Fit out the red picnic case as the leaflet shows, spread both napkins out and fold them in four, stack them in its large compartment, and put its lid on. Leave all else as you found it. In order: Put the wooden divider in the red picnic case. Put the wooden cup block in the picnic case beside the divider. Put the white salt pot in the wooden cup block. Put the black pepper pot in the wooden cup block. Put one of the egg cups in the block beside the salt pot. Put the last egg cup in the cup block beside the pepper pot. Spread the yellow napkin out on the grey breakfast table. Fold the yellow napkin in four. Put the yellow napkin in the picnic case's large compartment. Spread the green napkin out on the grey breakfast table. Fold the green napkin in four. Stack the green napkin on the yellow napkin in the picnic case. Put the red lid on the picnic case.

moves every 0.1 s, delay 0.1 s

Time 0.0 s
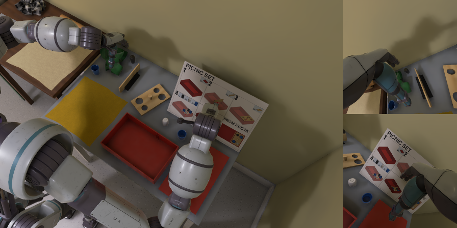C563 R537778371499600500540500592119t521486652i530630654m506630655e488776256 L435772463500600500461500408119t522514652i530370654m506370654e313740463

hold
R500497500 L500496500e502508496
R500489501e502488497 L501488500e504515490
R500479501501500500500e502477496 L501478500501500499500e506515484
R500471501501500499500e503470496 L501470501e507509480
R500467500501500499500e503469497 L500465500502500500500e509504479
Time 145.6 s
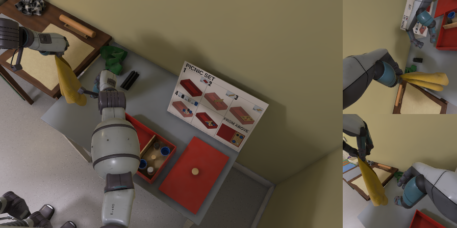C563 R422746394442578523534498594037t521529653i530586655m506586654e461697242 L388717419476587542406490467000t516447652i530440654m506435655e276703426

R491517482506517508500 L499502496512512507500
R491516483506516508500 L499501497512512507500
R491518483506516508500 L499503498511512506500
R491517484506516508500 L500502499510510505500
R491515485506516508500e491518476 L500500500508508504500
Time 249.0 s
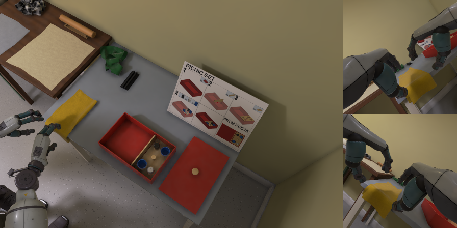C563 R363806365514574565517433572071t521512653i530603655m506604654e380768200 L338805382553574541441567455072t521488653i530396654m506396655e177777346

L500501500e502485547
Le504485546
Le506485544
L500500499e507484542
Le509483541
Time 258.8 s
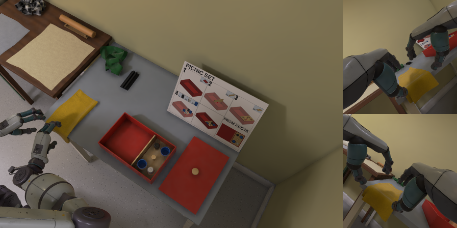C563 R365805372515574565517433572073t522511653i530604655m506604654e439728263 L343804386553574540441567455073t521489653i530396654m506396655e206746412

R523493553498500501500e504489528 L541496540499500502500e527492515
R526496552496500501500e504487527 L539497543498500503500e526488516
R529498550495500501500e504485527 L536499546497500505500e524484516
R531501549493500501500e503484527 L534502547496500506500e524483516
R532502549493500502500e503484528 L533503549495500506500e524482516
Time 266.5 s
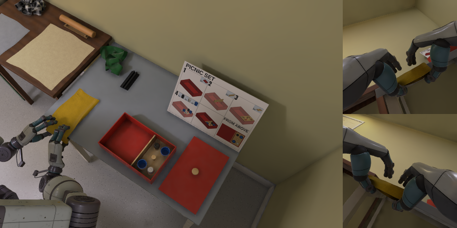C563 R367826376520538590509407537064t522513654i530599655m506597655e424752272 L350824388574538556470593477058t522483653i530405655m506404655e220765400

R495496492t500504500i500495500m500495500e502498498 L494497492t500496500i500505500m500505500e498499500
R495495492t500504500i500495500m500495500e502497499 L495496493t500496500i500505500m500505500
R496495493t500504500i500494500m500495500 L495496494t500496500i500505500m500505500
R497495494t500505500i500494500m500495500 L496495496t500495500i500505500m500505500
R498494495t500505500i500494500m500495500 L496494496t499495500i500505500m500505500
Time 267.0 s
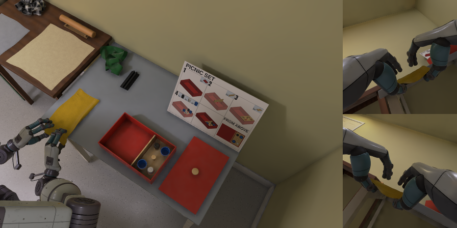C563 R365823372520538590509407537050t522519654i530590655m506589655e424751271 L348822384574538556470593477044t522477653i530412654m506412655e218764400

R498492496t500505500i500494500m500495500 L498493497t499495500i500505500m500505500
R499492497t500505500i500494500m500495500 L498493498t500495500i500505500m500505500
R499492499t500506500i500494500m500495500 L499493499t500495500i500505500m500505500
R500492499t500506500i500494500m500495500 L499492499t500494500i500505500m500505500
R499492499t500506500i500494500m500495500 L500493499t500494500i500505500m500505500
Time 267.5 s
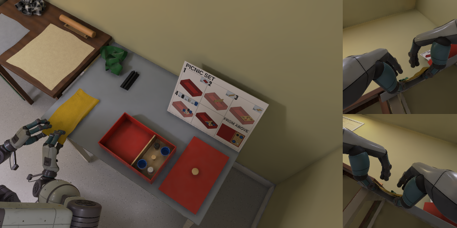C563 R364819371520538590509407536034t522527654i530581655m506581655e426749269 L347818383574538556470593477029t521469654i530420655m506420655e216763400

R500493498t499507500i500494500m500495500 L499493499t500494500i500505500m500505500
Rt499507500i500494500m500495500 L499497500t500494500i500505500m500505500
R500500499t500507500i500494500m500495500 L499500500t500494500i500505500m500505500
R499503499t500507500i500494500m500495500 L499504500t500494500i500505500m500506500
R499504499t500507500i500493500m500495500 L499503499t500494500i500505500m500506500
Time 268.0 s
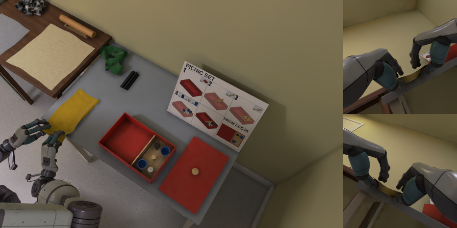C563 R364818370520537590509407536016t522537654i530572655m506574655e426749268 L346817383574538556470593477013t522460654i530428655m506428655e215763400

R500504499t500507500i500493500m500495500 L499503499t500494500i500505500m500506500
R500503498t500507500i500493500m500495500 L499503499t500494500i500506500m500506500
R500503498t500507499i500493499m500495500 L499504499t500494500i500506500m500506500
R500503499t500507500i500494499m500494500 L499503499t500494500i500506500m500506500
R500504499t500507500m500494500 L499503499t500493499i500506499
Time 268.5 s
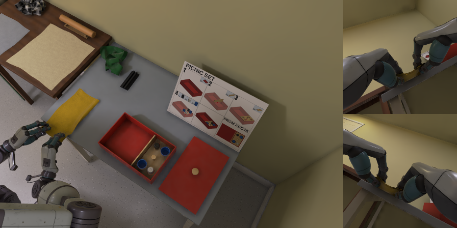C563 R364820370520537590509407536000t522545654i530564655m506567655e426750268 L346819383574538556470593478000t522454654i530434656m506436656e215764400

R500503499t500502499m500494499 L499503499t500495499i500504499m500503499
Rt501515495i500490496m500494497 Lt501483495i500512496m500507497
R500499500499500500500t502527490i499483493m501492495 L499500500499500501500t502472490i499519493m501510495e502499503
R501494502496499502500t504537485i498479490m501490494e507491501 L501495502497500503500t503464485i498524490m501513493
R503489504493499504500e512483498 L502488504493501505500
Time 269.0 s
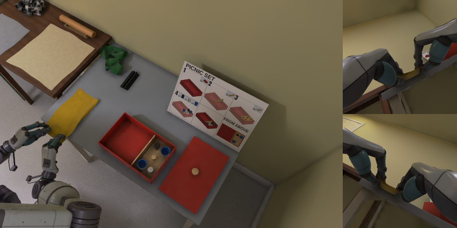C563 R364820369520540590509408538000t522544655i530561654m506562654e426749268 L345820382573540555468592476000t522453655i531436655m506441654e215763401

R506481507489498507500e518473493 L504480507490501508500m501509495
R506477508485498509500t503534486e521467489 L504477508486502510500
R507474508483498510500e523462488 L504474508485503511500
R507473509483497509500 L504472509485503511500
R506474508483497510500i496478490 L504473508485503512500
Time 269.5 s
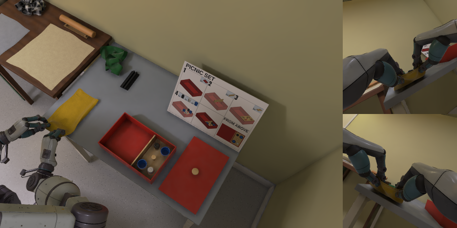C563 R366810373510562578520422560000t523547654i533563655m506559653e436733264 L348809386567562541454578458000t522453654i532437655m505441654e209752409

R507474508484497510500 L505474508484503512500
R507473507484497510500e517461491 L504473507484503512500e496469521
R506473506483497510500e516459494 L504473507484502511500e499467522
R506471505483498510500e514459494 L503471506484501511500e501467521
R506469504484500511500e512460494 L503469506484500511500e503467519
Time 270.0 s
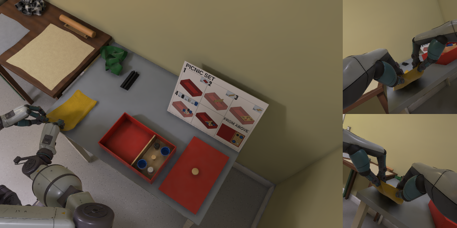C563 R368798376495582558528446579000t522548654i530564655m506559653e444714260 L350797388554582519439554442000t522453654i532436655m505441654e207737419

R505465501485502512500e510461495 L502465503483499510500e505467519
R504462499485503512500e509460494 L501462501483497509500e507467518
R503460497485504512500m501493497e508459494 L500460499483496508500e508468517
R503460496485504513500e507458494 L500460498483496509500e509468516
R503461495485504513500e505458495 L499461498483496509500e510468515
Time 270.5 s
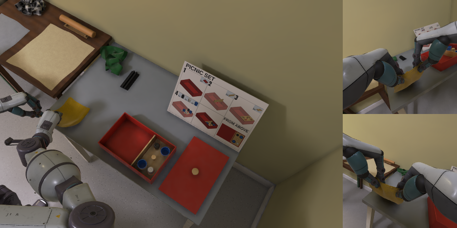C563 R369780374478591536540474588000t522548654i530564655m506560653e448695257 L350779387542591496437526427000t522453654i532437655m505441654e210722427

R503461496485504513500e504458495 L500460497483496509500e510467515
R503460495485504512500e502459495 L500460497483495509500e510466513
R503461495485505512500e501460495 L500461497483495509500e509466512
R503461495485505512500e500461495 L500461498483496509500e508467511
R503462495485504513500e499463495 L499462498483496509500e507469510
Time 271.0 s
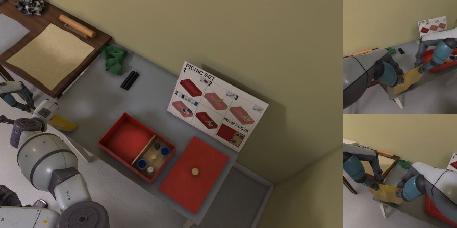C563 R369760371461590517550506587000t522548654i530565656m507560653e449676255 L350759384531591471441495419000t522453654i532436655m505441654e215706433

R503462495485504513500e498466494 L499462498483496509500e506471508
R503462496486504512500e497470494 L500463498483496508500e506473506
R503468496488503510500e497477496 L500469499486496507500
R502478497491502507500e499485497 L500477500490497505500
R502488499495501504500 L500487500494499503500
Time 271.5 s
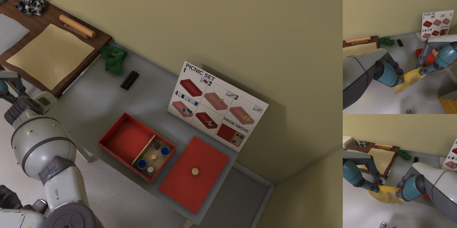C563 R368744368445584501551532580000t522549654i530565656m507560653e448664252 L349743381524584451448468421000t522452654i532436655m505441654e217695436

hold
hold
hold
hold
hold
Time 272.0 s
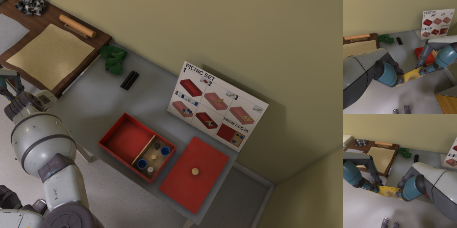C563 R369743368444583500550534579000t522549654i530565656m507560653e448663252 L349741381523583449448465422000t522452654i532436655m505441654e218694436

hold
hold
hold
hold
hold
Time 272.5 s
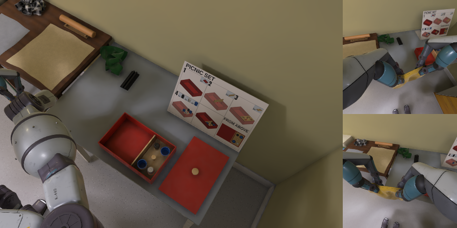C563 R369743368444583500550534579000t522549654i530565656m507560653e448663252 L349741381523583449448465422000t522452654i532436655m505441654e218694436

hold
hold
hold
hold
hold
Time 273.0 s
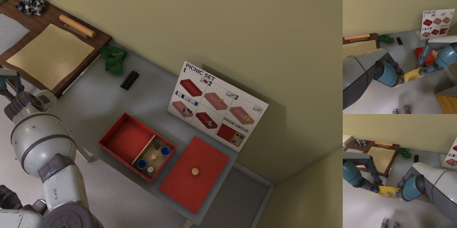C563 R369743368444583500550534579000t522549654i530565656m507560653e448663252 L349741381523583449448465422000t522452654i532436655m505441654e218694436

hold
hold
R502513500499500500500 L499513502500499501500
R501527500498500501500 L500527502499499501500
R501544500497501502500e502515514 L500544502498499502500
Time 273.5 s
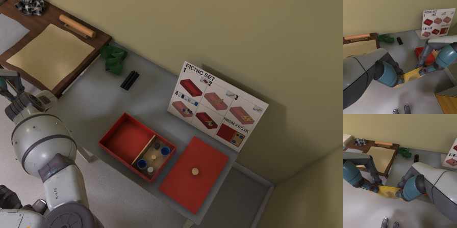C563 R368747368443582499550535579000t522549654i530565656m507560653e448665254 L349746380522583448449465422000t522452654i532436655m505441654e218697436

R502553502497501502500e503518517 L501552503497500502500
R503558504497500502500e503520521 L502558504497500502500
R505560507497500502500e502523525 L504560507497500502500
R510556514498500501500e501521527 L509557514498499501500
R513554519498500500500e500520531 L513554520498499501500
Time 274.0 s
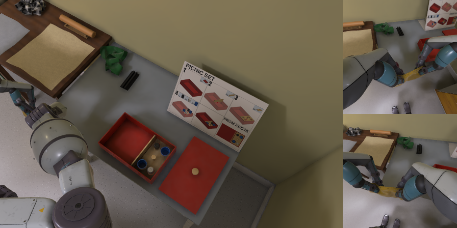C563 R370774371440580495549541577000t522549654i530565656m507560653e449674265 L351772383519581444450459424000t522452654i532437655m505441654e218709433

R517551525498501500500e499520533 L516552526
R520549529499501501500e497519534 L519549530499500501500
R523544533e496516535 L522546534
R524542534499500500500e494517536 L523544535499499501500
R525538537498500501500e494526532 L525540538499499501500
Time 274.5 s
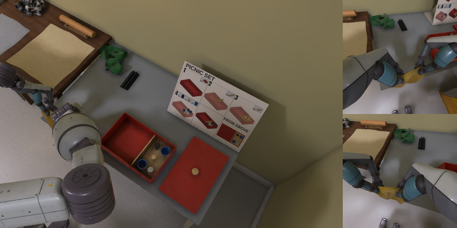C563 R379797385439579493548544576000t522549654i530565656m507560653e448683282 L360796397518579441451455425000t522452654i532437655m505441654e225718432

R527532541497501501500e492525532 L527534542498499501500
R529530542497501502500e490522535 L529530545498499502500
R530525545497501502500 L530526547497499503500
R531521547497500502500 L530522548497499502500
R529521543496500501500 L528523544497499502500e538508496
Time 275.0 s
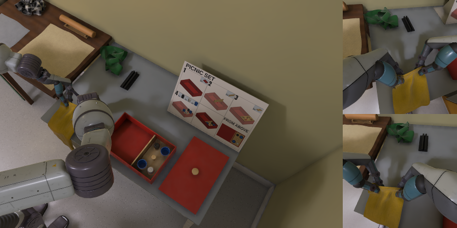C563 R393810407436576488546550573000t522549654i530565656m507560654e442694299 L374809419515576437453449428000t522452654i532437655m505441654e241722431

R524517536497501501500 L524518537499499502500
R518510527 L519511528500500501500
R510506514500501500500 L509506514500500501500
L502503504
hold
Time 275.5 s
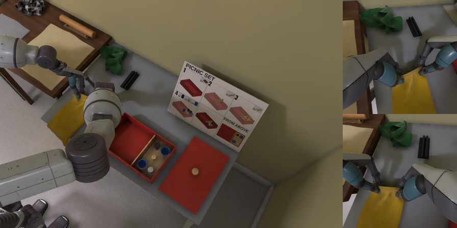C563 R400816418434574486545554571000t522549654i530565656m507560654e437702308 L381814431513574435454446429000t522452654i532437655m505441654e252724429

hold
hold
hold
hold
R501500500 L501500501
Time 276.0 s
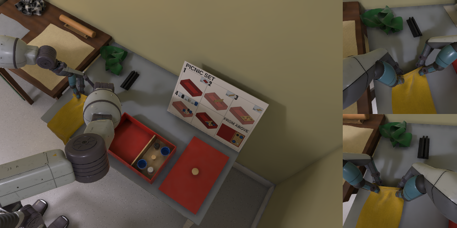C563 R400816418435575486546553571000t522549654i530565656m507560654e438702308 L381814431514575435454447429000t522452654i532437655m505441654e252724429

hold
hold
hold
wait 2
R501498506502500498500e499496505 L502497509502500498500
R501495511505500496500e500492505 L504494516505500497500
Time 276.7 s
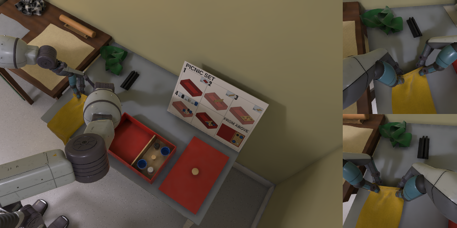C563 R401816419435575487546552572000t522549654i530565656m507560654e437702309 L382814431514575436454447429000t522452654i532437655m505441654e252724429

R498488506509500493500e505482497 L500488510510500494500
R494483495512500491500e510473487 L493484495513500491500
R491480486514500491500e511466484 L489481485514500490500
R489481484514499492500e511478479 L489481484513500491500
R488484483513499493500e512502466 L489483483512500491500
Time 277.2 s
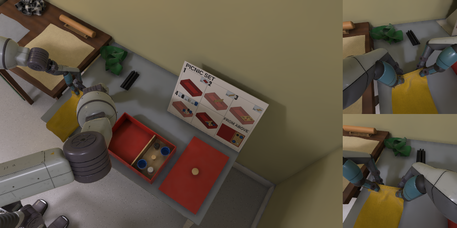C563 R399808418446584503552530580000t522549654i530565656m507560653e441690303 L380807431524585453448470420000t522452654i532437655m505441654e241721431

R487486482512500493500e512527451 L488485481511500492500
R487482480513501492500e510534443 L486482478512500491500
R484478473515500491500e506533440 L482478471514500490500e465510493
R478478466516500490500e503532440 L475481463515500490500e462516489
R476483463516500489500e499534442 L474484460515500489500e462522484
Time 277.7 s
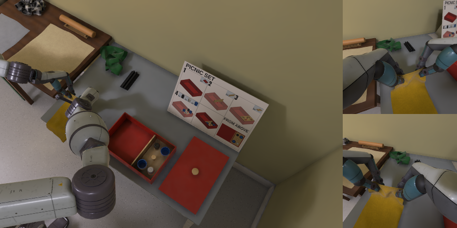C563 R391799407459588523554503584000t522548654i530565656m507560653e446703277 L372798420538589473446498416000t522452654i532437655m505441654e225725429

R476490465517501490500e494535447 L474491461515500489500e464527480
R478503467517500490500e490538453 L476503464515501489500e467533476
R480513469517500490500e487539459 L478512466515501489500e471536473
R482521470516500490500 L478522468515500490500e473539470
R482524472516501490500 L480525469515500490500e476538468
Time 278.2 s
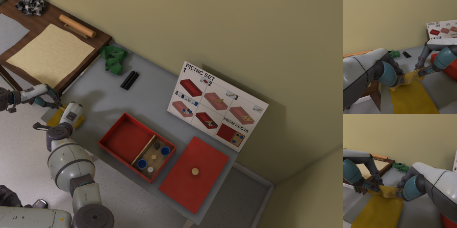C563 R381800391474584547551471581000t522548654i530564655m507560653e442721255 L361799403553584497448530420000t521453654i532437655m505441654e209741417

R485523477513501492500 L483524474512500491500e481531471
R489518483510501494500 L487518481509500493500
R496510492 L493511491
R499507497502500499500 L497507497502500499500
hold
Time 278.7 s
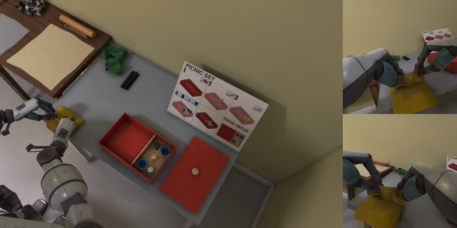C563 R376807384482579559549455575000t522548654i530564655m507560653e436731248 L356805396561579508451545425000t521453654i532437655m505441654e203750408

hold
R500501499
R500500499
R500501499 L499501499
R495506493502500498500 L495506494502500499500
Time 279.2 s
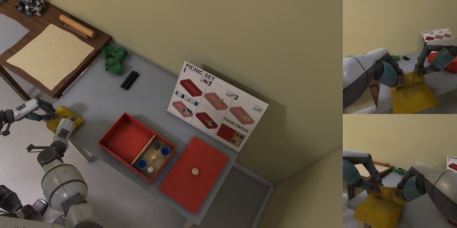C563 R376807384482579559549455575000t522548654i530564655m507560653e436731248 L356806396561579508451545425000t521453654i532437655m505441654e203750408

R489513485505500496500 L490513488504500497500
R482518477507500495500 L485519482507500495500e488516482
R480520475508500495500 L483521480508500494500e488516480
R481520476508500495500 L484520481508500495500e490515481
R484517481507500496500 L486517484507500495500e492512483
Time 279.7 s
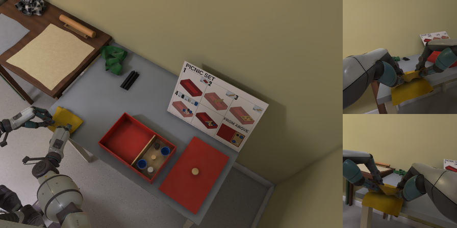C563 R369815375487573567545444570000t522548654i530564655m507560653e431739242 L350814388566573516455556431000t521453654i532437655m505441654e198757400

R489511488504500498500 L492511490
R496505496502500499500 L497505496
hold
L500501500
hold
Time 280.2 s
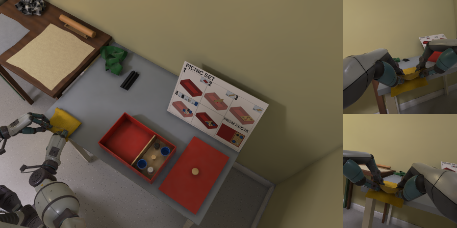C563 R366818372489570570543440567000t522548654i530564655m507560653e429742241 L348817386568571519456560433000t521453654i532437655m505441654e197759397

hold
hold
R499499499
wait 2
L499499500
hold
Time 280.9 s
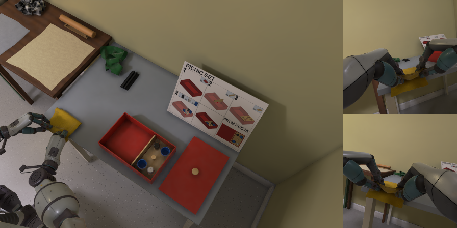C563 R366817371489571570543440567000t522548654i530564655m507560653e429742241 L348817386568571519456560433000t521453654i532437655m505441654e197759397

L500500500
hold
Rt503528488i499481492m500496497 Lt503470488i497518493m501504497
Rt501506496i500501499m499513501 Lt501492496i498497500m500487501
Rt499479500i499523501m499533503 Lt500521500i500473501m500468503
Rt500471501i498534501m500537503 Lt500533499i498462500m500465502
Rt500465500i499531499m500525500 Lt501536500i498466498m501476499
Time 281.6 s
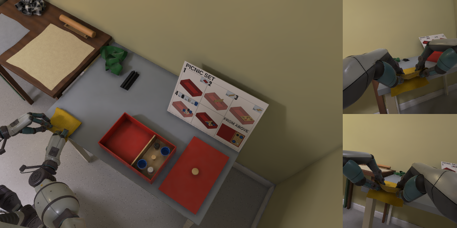C563 R366817372489571570543440567016t521541653i530575656m506581656e429742241 L348817386568571519456560433016t521459654i531424656m505421656e197759397

Rt500479499i500519498m500514498 Lt500520499m501485498
Rt500491499i500508498 Lt500507499i499494499m500491499
Rt500498500m500504500 Lt500501500
hold
hold
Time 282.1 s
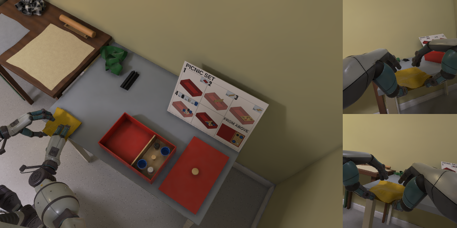C563 R366817372489571570543440567067t521514653i530601654m506602655e429742241 L348817386568571519456560433068t521486653i530398654m506398654e197759397

hold
R500499500 L500499500
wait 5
L500499500
R498497496 L497497497
R495492488 L490492491
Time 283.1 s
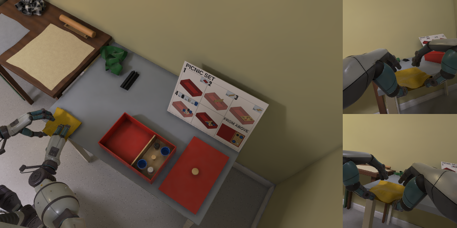C563 R366817371489571570543440567067t521514653i530601654m506602655e429742241 L348816386568571519456560433068t521486653i530398654m506398654e197759397

R492487481500500499500 L485487486501500501500
R492484481499500497500e504490489 L484484486503500502500
R494484486499499492500e504491494 L487485490507500504500
R498486495498499486500e504493500 L492487496511501507500
R499489500497498483500 L497488501515502510500
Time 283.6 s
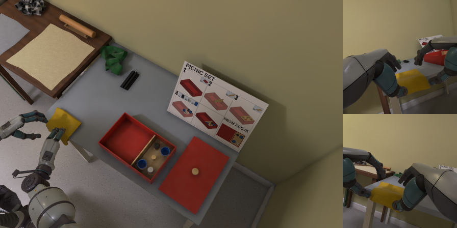C563 R363810364494572569538438568067t521514653i530601654m506602655e430738236 L341810380565572523454562437068t521486653i530398654m506398654e192756396

R499489503496498481500 L498489504516502511500e506494509
R499491503496499483500 L498490503515502510500e506495509
R500490503497499486500 L499491503512501508500
R500494502498499491500 L499494502508501505500
hold
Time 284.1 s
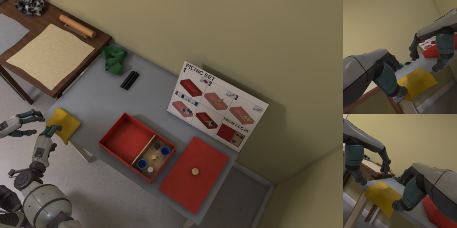C563 R364806365513575565518434573067t521514653i530601654m506602655e431737239 L340805382554575539441566454068t521486653i530398654m506398654e194754400

R500499500
hold
hold
hold
hold
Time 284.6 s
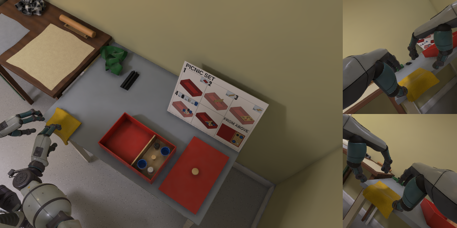C563 R364805365514575565517434573067t521514653i530601654m506602655e431737239 L340804382553575540441567455068t521486653i530398654m506398654e194754400

hold
hold
R500507500504500499500t500498500i500502500m500502500 L501507499502500497500t500502500i500498500m500497500
R500516499508500498500t500495500i500506500m500506500 L501515499505500494500t500506500i500495500m500494500
R501527498512500497500t500491500i500509500m500509500 L501525497508500490500i500495500m500494500e505517486
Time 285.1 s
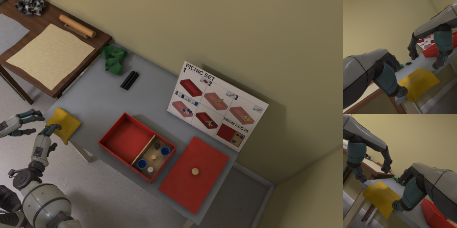C563 R364807365515572567516431571069t521513653i530602654m506603655e430740239 L340806382555573541442569456070t521487653i530397654m506397654e194756398

R502531498516500496500e485526507 L502530497510500487500i500496500e509520485
R501535498518500496500e482530512 L503534496510500485500e514523483
R501535499518500495500e480532514 L503535498510500485500e517524482
R501534500517500496500e478532516 L504533499510500486500e521524483
R502531502515501496500e479530517 L504531499510500488500e523522484
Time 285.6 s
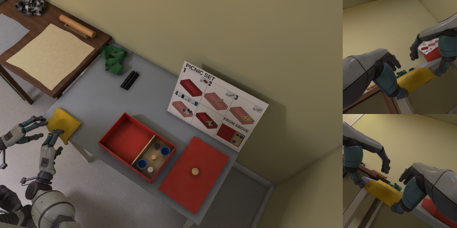C563 R365821365519550585511413549085t521505653i530611654m506611655e421754244 L342820382569550552460587470080t521492653i530392654m506392654e201767390

R503522507510501497500 L507521503507500491500
R506512513506501498500 L511512509504500495500
R508505519502500500500 L515505514
R508503521 L516503515
R509500522 L517500517
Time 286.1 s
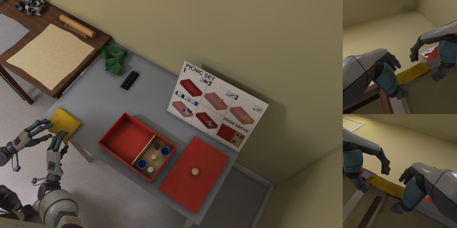C563 R367829371520537591509407536085t521505653i530611654m506611655e416760251 L347827385574537556470593478080t521492653i530392654m506392654e210772388

R509500522 L516500516
R508500521 L516500515
R507500518 L513501513
R505500511 L509500508e508499504
L503500503e504499503
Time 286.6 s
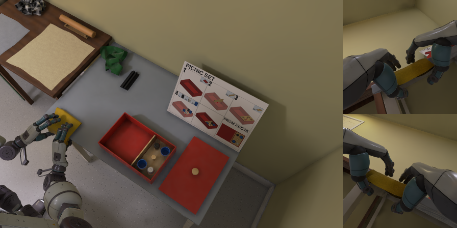C563 R371829381520537591509407536085t521505653i530611654m506611655e416761256 L354828393574538556470593478080t521492653i530392654m506392654e214772390

Le502499502
hold
hold
hold
R500496500t500503500i500497500m500499500 L500496500t500498500i500502500m500501500
